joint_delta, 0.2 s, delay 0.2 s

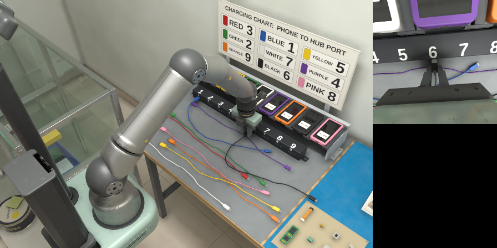R joints 11 46 7 94 -9 35 1, 615 -55 850, 9 -1 -100, 1 -100 1, 15. Torso joints 534. Base. Camera -172 -628 1879, 45 54 -71, 72 -69 -7

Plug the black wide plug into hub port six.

R499507500488500506499485
